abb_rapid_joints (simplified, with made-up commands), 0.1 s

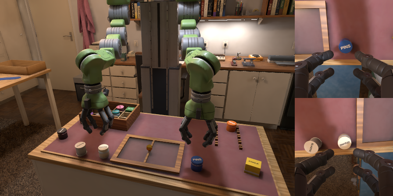R joints -14 50 15 33 142 115 67, 693 -48 964, 7 2 -100, 2 100 2, 33, tips 19 -25 146, 18 25 147, -18 25 147, -18 -25 146. L joints 12 43 31 24 139 121 36, 667 319 964, -1 0 -100, 2 100 0, 37, tips 19 27 147, 18 -27 147, -18 -26 146, -18 26 147. Torso joints 761. Base. Camera 1261 340 1374, -87 -29 -40, -30 95 -3
T_ROB_R: MoveAbsJ [-13.8,50.4,15.4,32.9,141.7,115.4,66.7], v10, fine, tool0;
T_ROB_R: g_MoveTo 33.5;
T_ROB_R: Set_thumb [18.7,-24.7,146.3];
T_ROB_R: Set_index [18.4,24.7,146.8];
T_ROB_R: Set_middle [-18.4,25.1,146.6];
T_ROB_R: Set_ring [-18.4,-25.0,146.3];
T_ROB_L: MoveAbsJ [11.8,43.0,30.7,23.7,138.9,120.5,35.9], v10, fine, tool0;
T_ROB_L: g_MoveTo 37.3;
T_ROB_L: Set_thumb [18.6,26.7,146.9];
T_ROB_L: Set_index [18.4,-26.6,146.8];
T_ROB_L: Set_middle [-18.4,-26.0,146.3];
T_ROB_L: Set_ring [-18.4,26.4,146.7];
Set_torso [761.3];
Set_base [0.0,0.0,0.0];

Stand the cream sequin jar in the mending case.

T_ROB_R: MoveAbsJ [-13.8,49.6,16.1,33.4,141.4,115.9,66.4], v40, fine, tool0;
T_ROB_R: g_MoveTo 33.6;
T_ROB_R: Set_thumb [18.7,-24.5,146.2];
T_ROB_R: Set_index [18.4,24.8,146.7];
T_ROB_R: Set_middle [-18.4,24.6,146.5];
T_ROB_R: Set_ring [-18.4,-25.1,146.2];
T_ROB_L: MoveAbsJ [11.9,42.2,31.5,24.0,138.7,121.0,35.6], v40, fine, tool0;
T_ROB_L: g_MoveTo 36.9;
T_ROB_L: Set_index [18.4,-26.8,146.8];
T_ROB_L: Set_middle [-18.4,-25.9,146.3];
T_ROB_L: Set_ring [-18.4,25.6,146.6];
Set_base [0.3,0.0,0.0];
